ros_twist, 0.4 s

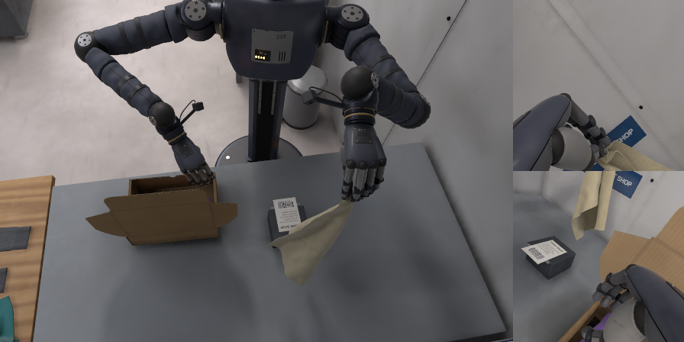R 452 -179 191, 2 30 -95, 85 50 18, 36, tips 15 22 124, 21 72 125, 4 72 125, -13 73 122, -28 75 109. L 675 161 538, 57 1 -82, -82 -1 -57, 0, tips 11 -41 124, 21 -46 124, 5 -53 125, -12 -47 122, -28 -49 109. Base. Camera 1009 -20 1196, -49 0 -87, -5 100 3

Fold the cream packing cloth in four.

right_twist: {linear: {x: 0.002, y: 0.001, z: 0.002}, angular: {x: 0.00, y: 0.00, z: 0.00}}
right_gripper: {position: 0.036}
right_thumb: {thumb_x: 0.000, thumb_y: 0.000, thumb_z: 0.000}
right_index: {index_x: 0.000, index_y: 0.000, index_z: 0.000}
right_middle: {middle_x: 0.000, middle_y: 0.000, middle_z: 0.000}
right_ring: {ring_x: 0.000, ring_y: 0.000, ring_z: 0.000}
right_little: {little_x: 0.000, little_y: 0.000, little_z: 0.000}
left_twist: {linear: {x: -0.001, y: 0.002, z: 0.000}, angular: {x: 0.00, y: 0.00, z: 0.00}}
left_gripper: {position: 0.000}
left_thumb: {thumb_x: 0.000, thumb_y: 0.000, thumb_z: 0.000}
left_index: {index_x: 0.000, index_y: 0.000, index_z: 0.000}
left_middle: {middle_x: 0.000, middle_y: 0.000, middle_z: 0.000}
left_ring: {ring_x: 0.000, ring_y: 0.000, ring_z: 0.000}
left_little: {little_x: 0.000, little_y: 0.000, little_z: 0.000}
cmd_vel: {linear: {x: 0.000, y: 0.000}, angular: {z: 0.433}}
